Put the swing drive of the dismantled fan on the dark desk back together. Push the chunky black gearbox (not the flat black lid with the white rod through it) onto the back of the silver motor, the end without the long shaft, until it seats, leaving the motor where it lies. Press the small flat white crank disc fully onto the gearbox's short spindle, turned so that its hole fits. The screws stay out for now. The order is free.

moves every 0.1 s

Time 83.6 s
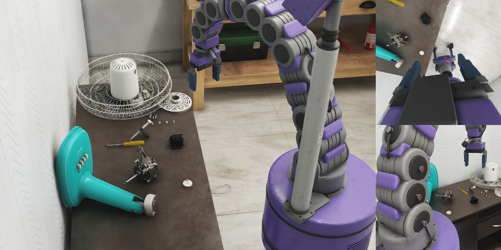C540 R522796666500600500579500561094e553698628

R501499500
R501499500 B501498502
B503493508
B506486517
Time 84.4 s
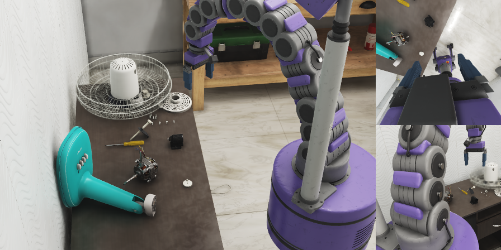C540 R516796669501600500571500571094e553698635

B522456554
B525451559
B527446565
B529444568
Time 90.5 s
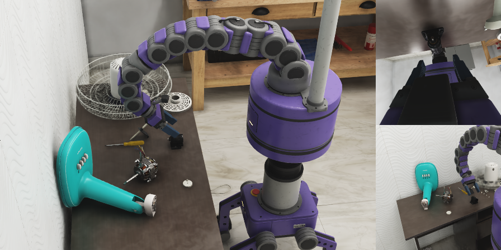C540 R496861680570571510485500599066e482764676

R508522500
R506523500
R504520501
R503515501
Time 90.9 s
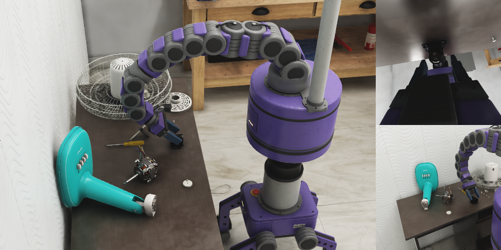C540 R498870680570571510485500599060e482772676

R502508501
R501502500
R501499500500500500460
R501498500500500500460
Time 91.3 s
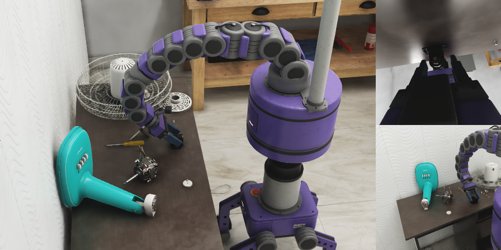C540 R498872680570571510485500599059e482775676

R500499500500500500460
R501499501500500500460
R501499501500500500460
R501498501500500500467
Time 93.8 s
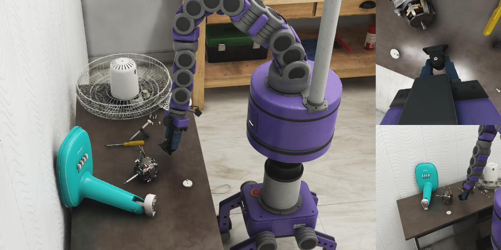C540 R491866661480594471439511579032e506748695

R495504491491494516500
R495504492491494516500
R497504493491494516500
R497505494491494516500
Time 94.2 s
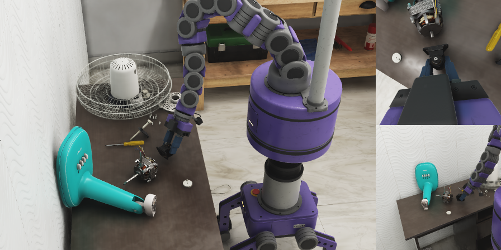C540 R489868657464584459431506572032e510761709

R496505495492495515500
R496507495494496512500
R498511496496497508500
R499507498498498505500
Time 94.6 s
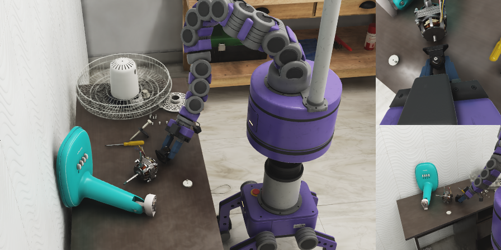C540 R486872654453571448426500567032e514776719

R501502500
hold
hold
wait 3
R501501500
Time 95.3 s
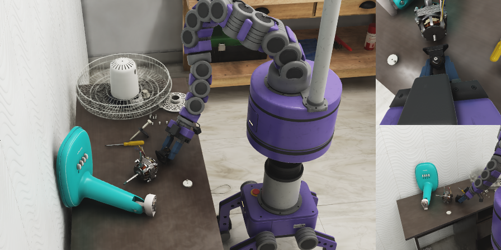C540 R487873654453571448425499567032e515777719

R501502500
R501502500
R501502500
R501502500
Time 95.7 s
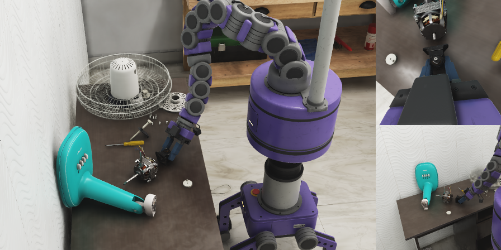C540 R487874654453571448425500567032e514778719

R501501500
R501501500
R501502500
R501502499
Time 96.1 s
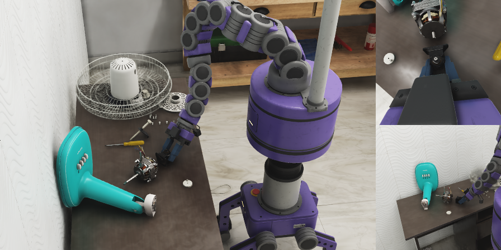C540 R487875654453571447425500567032e514780718

R501499500
hold
hold
hold
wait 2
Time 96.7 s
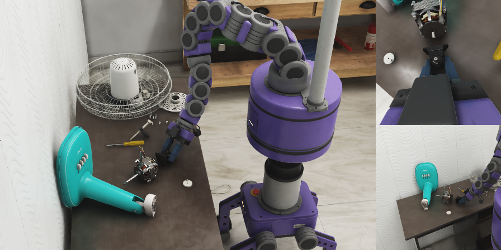C540 R487875654453571448426500567032e514780719

R501499499500500500523
hold
hold
hold
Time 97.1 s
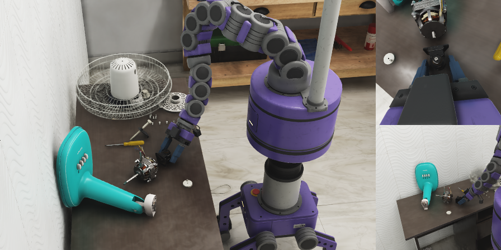C540 R487876654453571448426500567055e514780718

R501496500
R503485501
R506472501500501499500
R509468500502504495500
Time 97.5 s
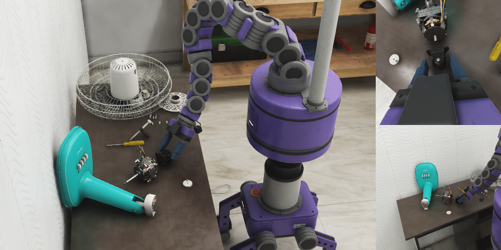C540 R488869654453571448426500567055e515774720

R511470496505508490500
R514475489507510487500
R515479484508511487500
R516485478507511487500
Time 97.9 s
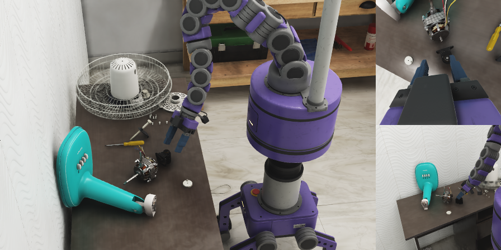C540 R493859651460583462437505577055e513753702

R516491475507511487500
R516497474507511487500
R517502473508511486500
R514506474508511487500
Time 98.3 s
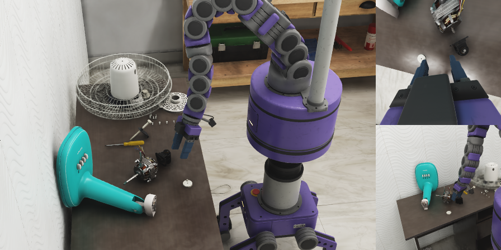C540 R500857640472593478452506587055e514740671

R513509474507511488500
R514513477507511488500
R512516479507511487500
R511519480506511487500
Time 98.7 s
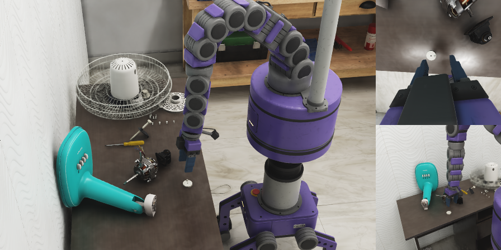C540 R506863629488599492468503595055e519741639

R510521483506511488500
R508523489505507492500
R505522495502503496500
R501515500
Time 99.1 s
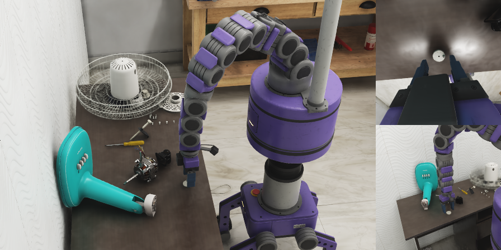C540 R509874622500600500479500598055e522751623

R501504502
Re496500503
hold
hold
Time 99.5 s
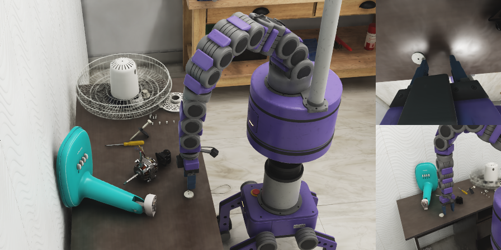C540 R509875622500600500479500598055e521752624

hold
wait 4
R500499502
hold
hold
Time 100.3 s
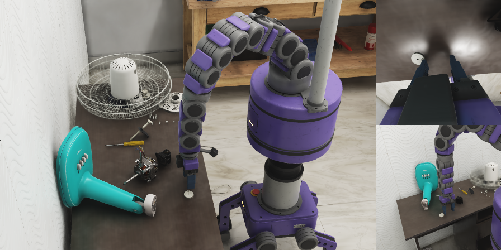C540 R509875623500600500479500598055e520752624

hold
R500496496500493500500
R500495492500486500500
R500495491500484500500
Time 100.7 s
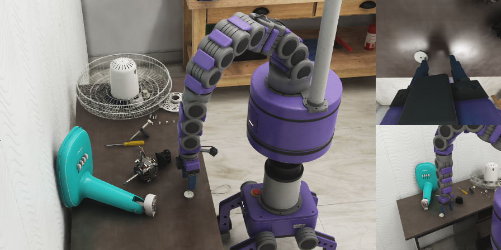C540 R509874621500600500469500595055e521752623

R500496491500484500500
R500497490500484500500
R500498489499484500500
R500498490499483500500
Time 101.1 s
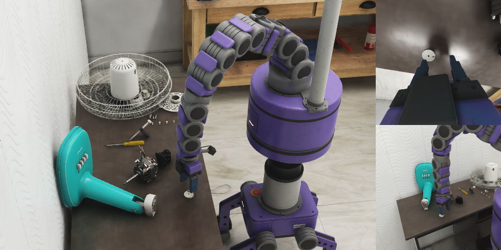C540 R509874615500600500444500583055e522751620

R499499491500483500500
R499500490500484500500
R500501491500484501500
R500501492500484501500
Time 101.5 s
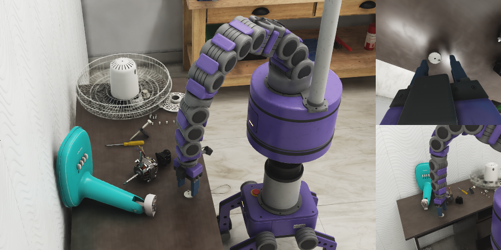C540 R508874611500600500425500566055e523752618

R500501492499485500500
R500501495499491500500
R501500499500497500500
hold
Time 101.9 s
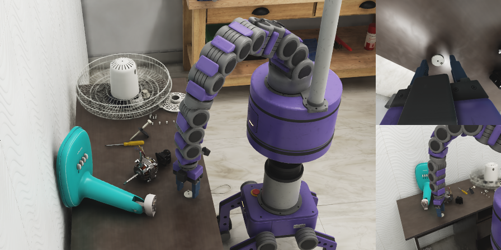C540 R508875609500600500418500557055e523753616

hold
hold
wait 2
R500499501500504500500
R501499500500510500500
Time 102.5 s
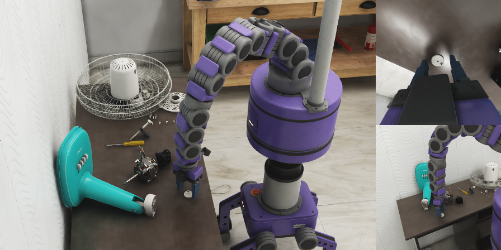C540 R508875609500600500419500559055e523753616

R501500500500514500500
R501501501500516500500
R501501501499516500500
R501500501499516500500
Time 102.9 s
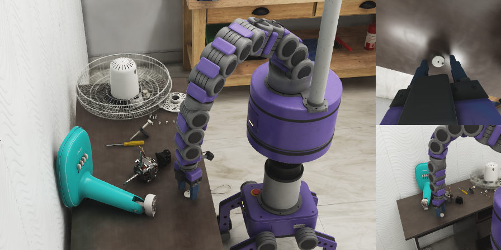C540 R508876609500600500437501578055e524754616

R501500501500516500500
R501500501500515500500
R501500500500515500500
R501500500500516500500
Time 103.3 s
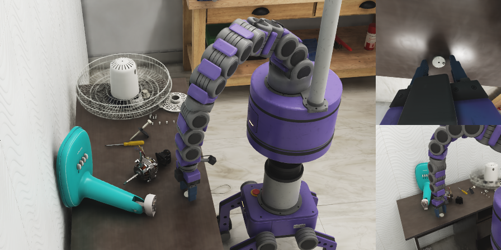C540 R508877608500600500458500591055e524755615

R501501501500516500500
R501501501500515500500
R501500501500516500500
R501500501500516500500
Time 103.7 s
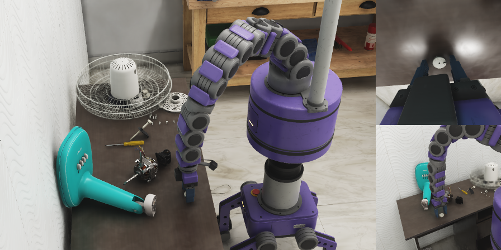C540 R508878608500600500481500598055e525756615

R501501501500512500500
R501501501
R501501501
R501501502
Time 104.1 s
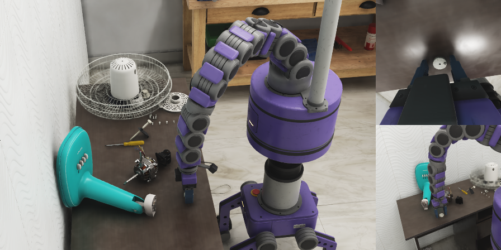C540 R509879608500600500488500599055e525758615

R501501502
R501498501
hold
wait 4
R501499501500500500460
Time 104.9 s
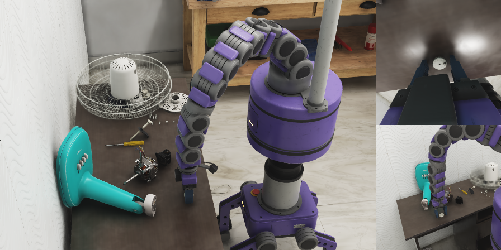C540 R509879608500600500488500599055e525758615

R501499501499500500460
R500498502499501500460
R500499501500501500460
R501499500500500501464
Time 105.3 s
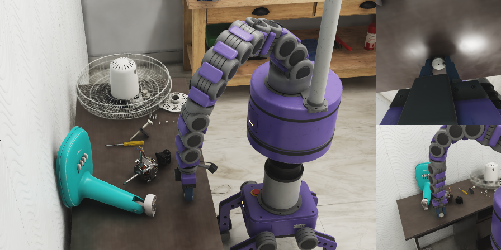C540 R508879608500600500489500599034e525758615

hold
R501499501500500500500
R500491502
R499478505500499500500
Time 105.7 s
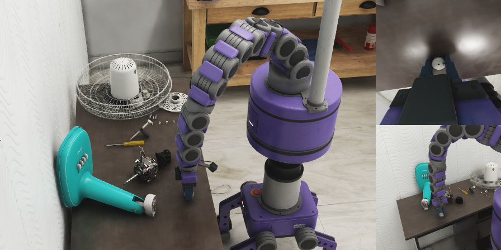C540 R508877609500600500489500599034e525757615

R496468510500494500500
R493465516500488500500
R488467524500484500500
R486473530501483500500
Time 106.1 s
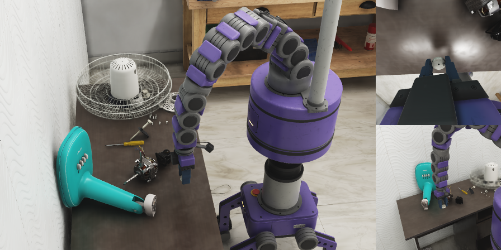C540 R505864615500600499474501596034e524743622

R483478533501483500500
R481482534500483501500
R480486536500483501500
R480490536501483500500
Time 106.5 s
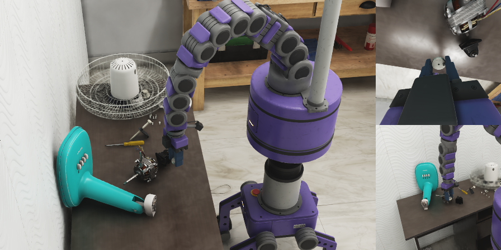C540 R496856631500600499447501585034e517736636

R480494537501483500500
R481499537500484501500
R482503535500486501500
R484507530501489501500
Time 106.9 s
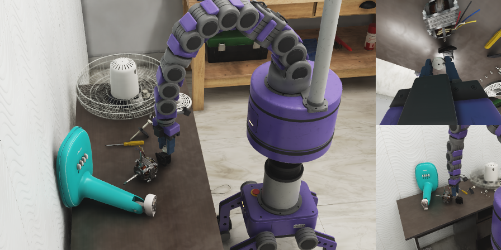C540 R487857646500600499429501570034e508736650

R488511522501493501500
R494512513
R498508507
R500503503500500500500
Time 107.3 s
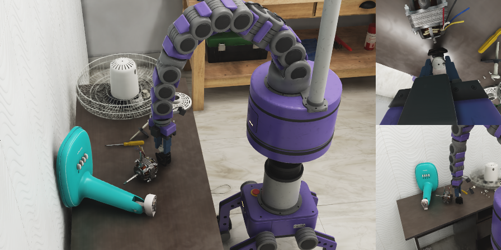C540 R484861651499600500426500567034e504741655

hold
hold
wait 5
R500498499
R499498497
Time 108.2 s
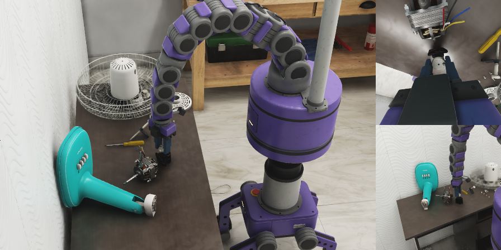C540 R484862651500600500426500567034e504741655

R499499498
hold
hold
hold
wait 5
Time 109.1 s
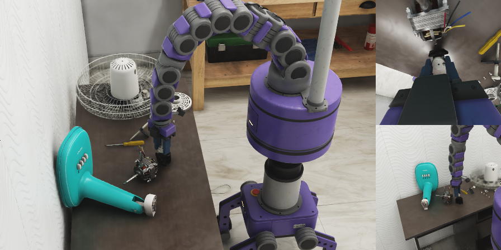C540 R483862650500600500426500567034e504741655

R504499506
R508499510
R509500510
R507501507
